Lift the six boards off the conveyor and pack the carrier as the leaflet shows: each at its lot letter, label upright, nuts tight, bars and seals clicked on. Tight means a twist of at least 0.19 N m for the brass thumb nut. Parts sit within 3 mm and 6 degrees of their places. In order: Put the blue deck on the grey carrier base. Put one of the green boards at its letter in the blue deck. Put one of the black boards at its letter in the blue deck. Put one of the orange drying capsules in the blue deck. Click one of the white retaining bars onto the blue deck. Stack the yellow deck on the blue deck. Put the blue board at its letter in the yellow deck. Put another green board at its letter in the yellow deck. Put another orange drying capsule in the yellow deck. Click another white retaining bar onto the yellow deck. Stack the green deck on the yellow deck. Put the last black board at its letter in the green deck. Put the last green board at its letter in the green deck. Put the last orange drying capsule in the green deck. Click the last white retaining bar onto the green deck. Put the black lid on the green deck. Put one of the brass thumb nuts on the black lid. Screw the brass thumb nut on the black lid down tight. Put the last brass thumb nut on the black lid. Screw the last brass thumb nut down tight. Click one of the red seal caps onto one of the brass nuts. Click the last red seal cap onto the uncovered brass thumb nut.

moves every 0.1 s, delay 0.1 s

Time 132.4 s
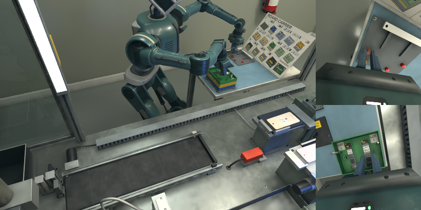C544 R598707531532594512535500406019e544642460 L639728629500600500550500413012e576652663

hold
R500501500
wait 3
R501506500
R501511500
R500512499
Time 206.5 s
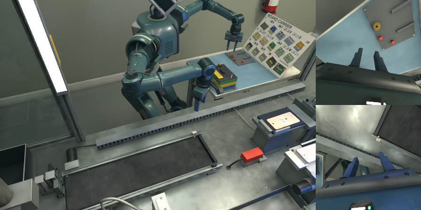C544 R548687441500600500446500416060e475641422 L625709602500600500595500469034e579648660

L513509521500466500500
L512512521500466501500
L512516519500470500500
L511522517500477500500
L508525513500485500500
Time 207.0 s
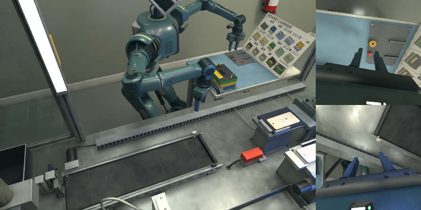C544 R548687441500600500446500416060e475641422 L632716612500600500596500527034e577649662

L505526507
L502520502
L500512500
L500505500
hold
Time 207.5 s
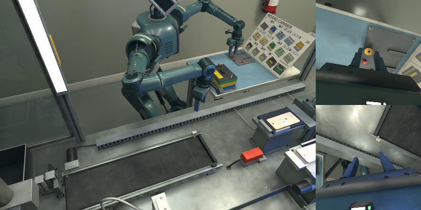C544 R548687441500600500446500416060e475641422 L634726615500600500593500536034e578651661

hold
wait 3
L501506499
L502511498
L502512499
L501508500
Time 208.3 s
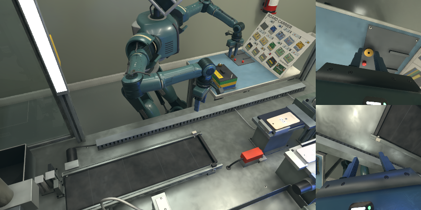C544 R548687441500600500446500416060e475641422 L634729615500600500594500535034e579651660

hold
hold
hold
L500500500500500500484
hold
hold
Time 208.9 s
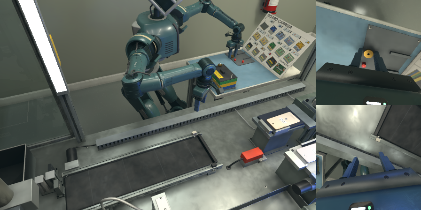C544 R548687441500600500446500416060e475641422 L634730615500600500594500535030e579652660

hold
hold
L500500500500500500493
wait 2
L500494500
L500487498
Re500501500 L498478492500498500500e499493501
L495473484500493500500e501491499
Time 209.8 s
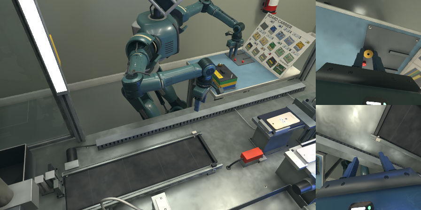C544 R548687441500600500446500416060e475641422 L634728614500600500594500535025e579651660

L493472472500483500500
L491475464500474500500
L489479458500468501500
L488481456499467501500
L488482454499467501500e519489477
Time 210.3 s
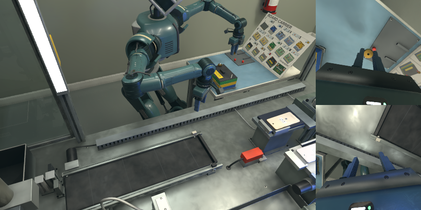C544 R548687441500600500446500416060e475641422 L630715599500600500576499565025e583647656

L488482455500467500500
L488481454500466500500
L488483454499466501500
L488485453499466501500
L488488454500467500500e517488465
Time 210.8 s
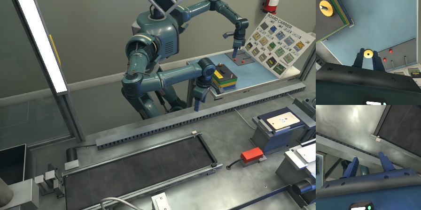C544 R548687441500600499446500416060e475641422 L624705575500600500524500597025e592642643

L488491453500467500500e515487464
L488494452499466500500e514489460
L488497452499466501500e512492459
L488498452500467501500
L488499455500469500500
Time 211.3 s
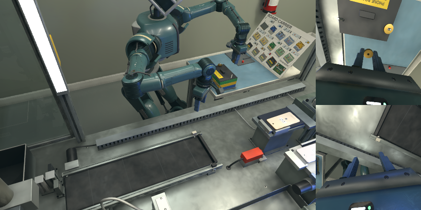C544 R548687441500600499446500416060e475641422 L617701550500600500464500593025e600636622

L489500459500472500500
L491500467499480500500
L494500476499488500500
L496500486
L498500493500498500500
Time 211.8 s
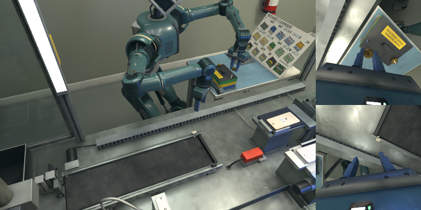C544 R548687441500600499446500416060e475641422 L612701530500600501428500570025e602635604

hold
hold
hold
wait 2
L496502495
L493505492
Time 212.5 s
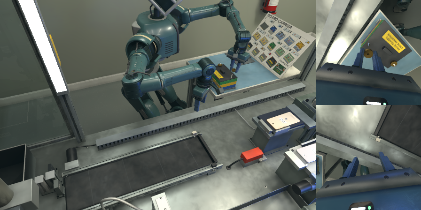C544 R548687441500600500446500416060e475641422 L611701528500600501427500569025e602635602

L494508493
L498510497
L499510499
L500510499e500501498
L500509500
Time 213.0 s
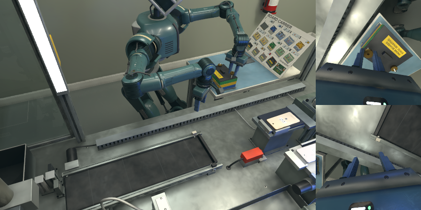C544 R548687441500600500446500416060e475641422 L609704526500600501427500569025e603637600

L500508500
L500509500
L500509500
hold
hold
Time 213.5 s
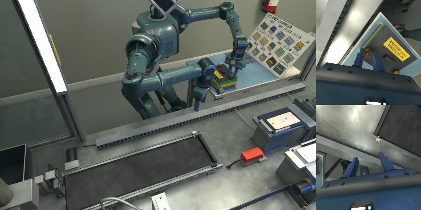C544 R548687441500600500446500416060e475641422 L609710526500600501427500569025e603638599

L500500499
hold
L500500499500504500500
L500500499500522500500
L500500499499542500500
L500500499499552500500e501504500
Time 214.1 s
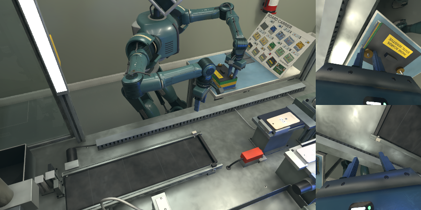C544 R548687441500600499446500416060e475641422 L609710526500600501443499582025e603639599

L500500499500554500500
L500500499500554500500
L500500499499554500500e500502502
L500500499499554500500
L500500499500555500500
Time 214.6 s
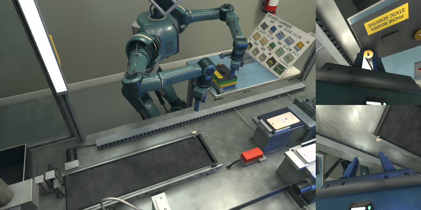C544 R548687441500600500446500416060e475641422 L609710526500600501537499593025e603641599

L500500499499554500500e501504500
L500500499499554500500
L500500499499555500500
L500500499500554500500e500503500
L500500499499554500500
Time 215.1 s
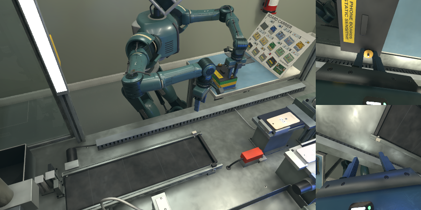C544 R548687441500600499446500416060e475641422 L609710526500600501598500521025e604643600

L500500499499555500500e500501501
L500500499499555500500
L500500499500554499500
L500500499500554499500e500501501
L500500499499553500500
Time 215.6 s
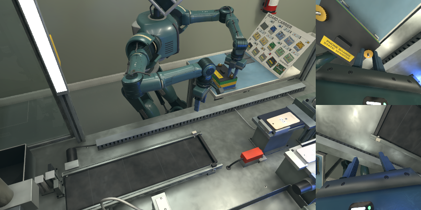C544 R548687441500600499446500416060e475641422 L609710526500600501571501430025e604644600

L500500499499554500500
L500500499499553500500e500501501
L500500499499554500500
L500500499500554500500
L501500499499554500500e500501501
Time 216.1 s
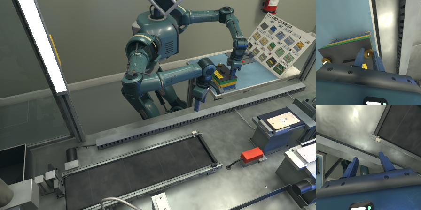C544 R548687441500600500446500416060e475641422 L609710526500600501481501402025e604645600

L501500499499554500500
L501500499499554499500
L501500499499551500510
L500500499500532500507
hold
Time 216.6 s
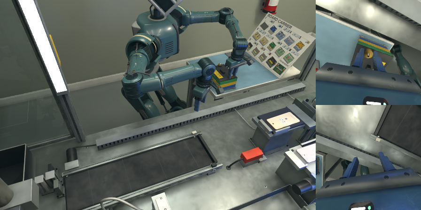C544 R548687441500600499446500416060e475641422 L609710526500600501413500451025e604647600

L500501501500502500500
L501500501499496500500e500497501
L500500500500477500500e500497500
L500500500500456500500
L500500500500445500500e500499499
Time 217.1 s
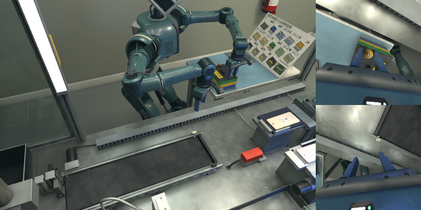C544 R548687441500600500446500416060e475641422 L609710526500600501414500450032e604646600

L500500500500443500500
L500500500500443500500e500497499
L500500500500443500500
L500500500500443500500e499495500
L500500500500444500500
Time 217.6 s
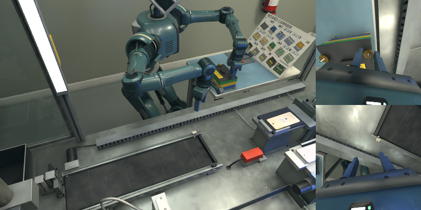C544 R548687441500600500446500416060e475640422 L609710526500600501509501400032e604645600

L500499500500443500500
L500499500500442501500
L500501501500443501500e500496500
L500500500500444500500
L500500500500443500500
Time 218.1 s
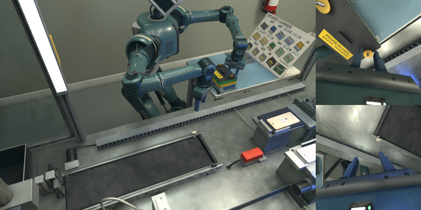C544 R548687441500600500446500416060e476641422 L609710526500600500590500457032e604644600

L500501500500443500500e500499498
L500500500500444500500
L500499499500443500500e499494500
L500500500500442501500
L500500500500442501500
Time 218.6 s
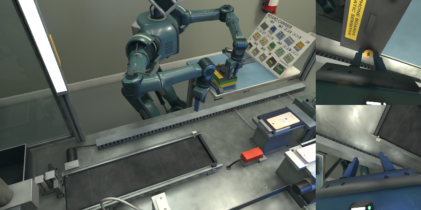C544 R548687441500600500446500416060e475641422 L609710526500600500583499556032e604643600

L500500500500443500500e500497499
L500500500500443500500
L500500500500443500500e499494499
L500501500500443500500
L500499500500443500500
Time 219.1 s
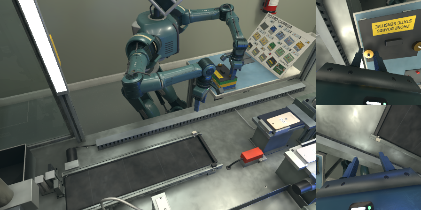C544 R548687441500600500446500416060e475641422 L609710526500600501493499600032e603641599

L499499500500443500500e499494500
L500500500500443500500
L500500500500448500500
L500500500500467500500
L500500500500487500500
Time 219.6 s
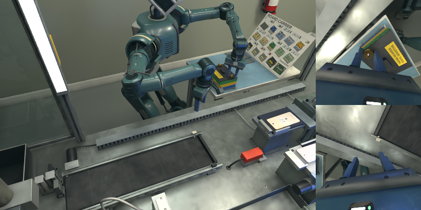C544 R548687441500600500446500416060e475641422 L609710526500600501413500550032e603639599

hold
L500500500499500500489
hold
hold
hold
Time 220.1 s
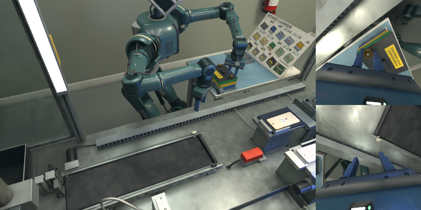C544 R548687441500600500446500416060e475641422 L609710526500600500411500545025e603639599

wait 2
L501500500500523500500e500499499
L501500500500547500500
L501500500500556499500
L501500500500556499500e501505499
L501500499500558500500
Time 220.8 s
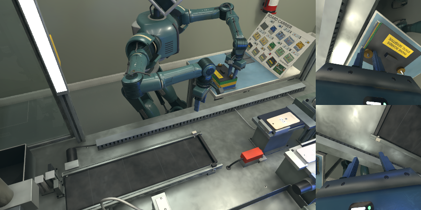C544 R548687441500600500446500416060e475641422 L609710526500600500446500584025e603640599

L501500499500557500500e500501500
L501500499500557499500
L501500499500558499500
L501500499499557500500
L501500499499558500500e500502502
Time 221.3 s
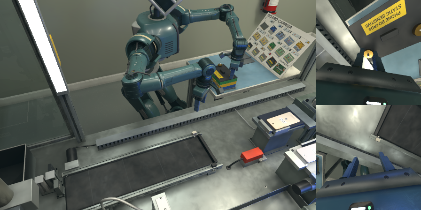C544 R548687441500600500446500416060e475641422 L609710526500600501535499594025e603642599

L500500499500558500500
L499500500500557499500
L500500500500557500500e500501500
L500500500500557500500
L500500501500557499500
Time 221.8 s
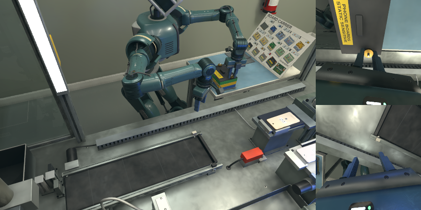C544 R548687441500600500446500416060e475641422 L609710526500600500600500505024e604643600

L501500501500556499500
L501500500500556500500e500500501
L501500500500557500500
L501500500500557499500
L502500500500558499500e500501501
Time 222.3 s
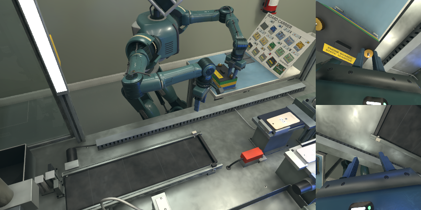C544 R548687441500600500446500416060e475641422 L609710526499600500556501417024e604645600

L502500500500557499500
L502500500500556499500
L502500499499557499500e500501501
L502500499499558499500
L502500499499558499500
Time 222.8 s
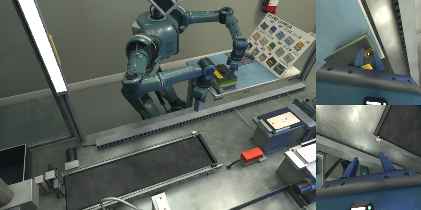C544 R548687441500600500446500416060e475641422 L609710526500600501457501410024e604646600

L502500498500553500508e500500501
L501500498500534500500
L501500498499513499500
L500501500
L500500500500496500500
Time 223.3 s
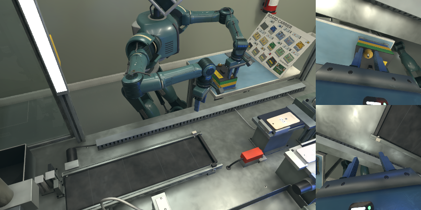C544 R548687440500600500446500416060e475641422 L609711526500600501408500461032e604646600

L500500500500477500500
L500500500500456500500
L500500500500446500500e500499499
L500500500500444501500
L500500500500443501500e500497499
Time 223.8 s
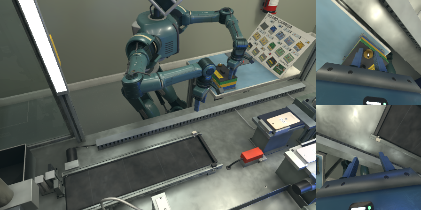C544 R548687441500600500446500416060e475641422 L609711526500600501440501420032e604646600

L500500500500443500500
L500500500500443500500
L499500500500443500500e499496501
L500500500500443500500
L500499500500443500500
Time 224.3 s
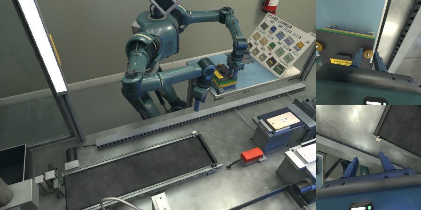C544 R548687441500600500446500416060e475641422 L609711526500600500539500408032e604645600

L500499500500443501500e500496499
L500501500500443501500
L500500500500443500500
L500501500500443500500e500498498
L500500500500443500500
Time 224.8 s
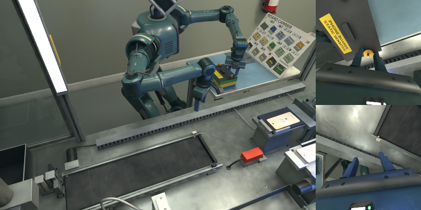C544 R548687441500600500446500416060e475641422 L609711526500600500599500487032e604644600

L500500500500443500500
L500500500500443501500e499495499
L500500500500443501500
L500500500500443500500
L500500500500443500500
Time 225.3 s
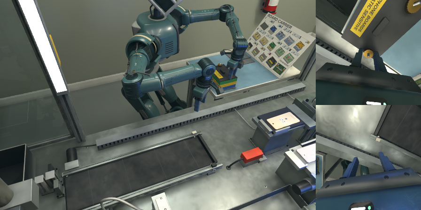C544 R548687441500600500446500416060e475641422 L609711526500600500562500579032e603642599

L500500500500443500500e500496499
L500500500500442501500
L500500500500443500500e499494499
L500501500500444500500
L500499500500444500500
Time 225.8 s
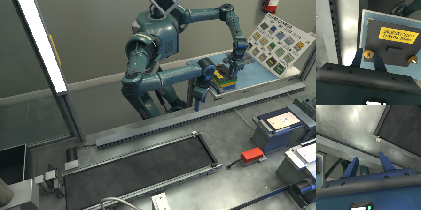C544 R548687441500600500446500416060e475641422 L609711526500600501462499593032e603640599

L500499500500447500500e499494499
L500500500500466500500
L500500499500487500500
hold
L500500501500500500489
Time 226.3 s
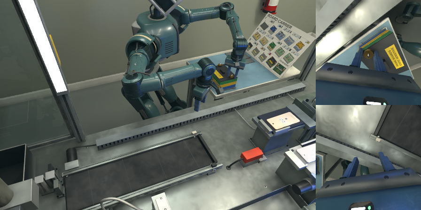C544 R548687441500600500446500416060e475641422 L609710526500600501411500546032e603638599

hold
L500500500
hold
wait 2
L500500500500523500500
L500500500500547500500
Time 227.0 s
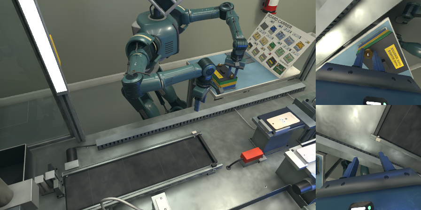C544 R548687441500600500446500416060e475641422 L609711526500600501411500546025e603638599

L501500499500557500500e501505501
L501500499500556500500
L501500499499556500500e500501501
L501500499499557500500
L501500499500556499500
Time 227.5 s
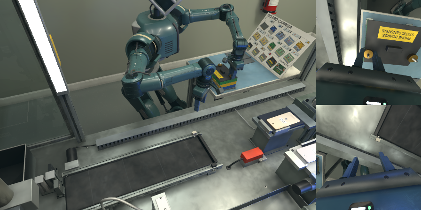C544 R548687441500600499446500416060e475641422 L609711526500600501486499599025e603641599

L501500499500557499500
L501500499499557500500e500501501
L501500499499557500500
L501500499500556500500
L501500499500556500500
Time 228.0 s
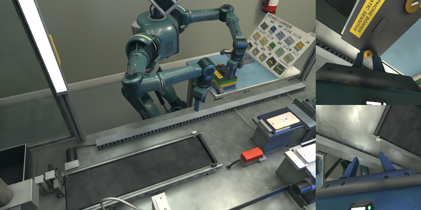C544 R548687441500600500446500416060e475641422 L609711526500600501578500562025e604642600

L501500499499558500500e500500501
L501500499499558500500
L500500499499557499500
L500500499500557499500
L500500499500557499500e500500499
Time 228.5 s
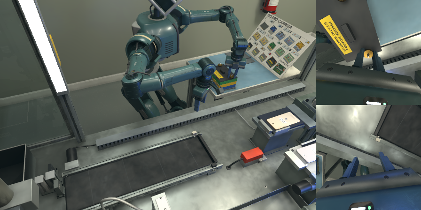C544 R548687441500600500446500416060e475641422 L609711526500600501594500465025e604644600

L500500499500556500500
L500500499500558500500
L500500499499557500500
L500500499499557500500e500500502
L500500499500556500500
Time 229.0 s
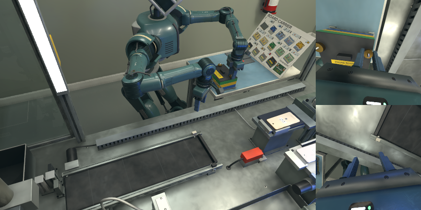C544 R548687441500600500446500416060e475641422 L609711526500600501516501401024e604646600

L500500499500557500500
L500500499500557500500e500502501
L500500499499557500500
L500500499499553500510
L500500500499534500508
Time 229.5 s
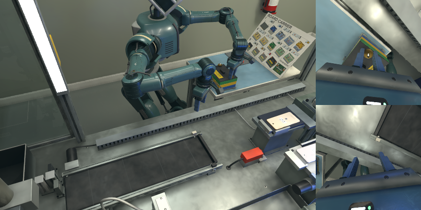C544 R548687441500600500446500416060e475641422 L609711526500600501424501435024e604646600

L500500500500513500500
hold
L500500500500496500500
L500501501500476500500e500497499
L500501501500456500500
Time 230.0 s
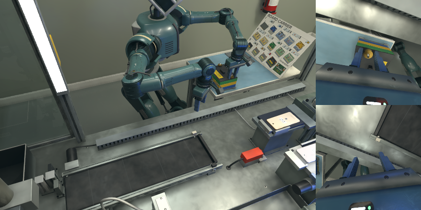C544 R548687441500600500446500416060e475641422 L609711526500600500408500460032e604647600

L500500500500446500500e500497498
L500500500500443500500
L500499499500443500500e500497498
L500500500500442501500
L500500500500443500500e499495500
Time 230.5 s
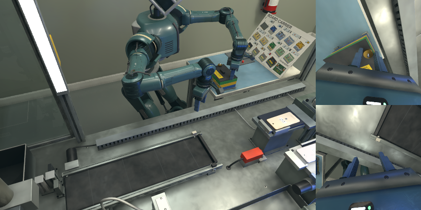C544 R548687441500600500446500416060e475640422 L609711526500600501477501403032e604646600

L500501500500444500500
L500499500500443500500
L500499500500443500500
L500500501500443500500e500496500
L500500500500443501500
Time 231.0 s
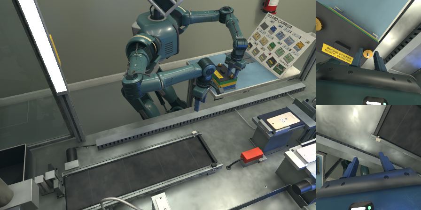C544 R548687441500600500446500416060e475642422 L609711526500600500565500424032e604645600

L500500500500443501500
L500501500500443500500e500498498
L500500500500444500500
L500500500500444500500e499494499
L500500500500443500500
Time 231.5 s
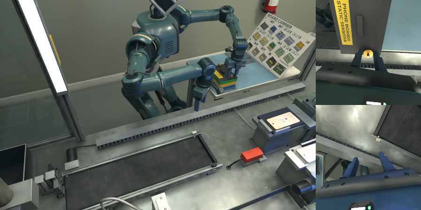C544 R548687441500600500446500416060e475641422 L609711526500600501596500528032e604643600

L500499499500443500500
L499499500500443500500
L500500500500443500500e500497499
L500500500500443500500
L500500500499443500500e499493501
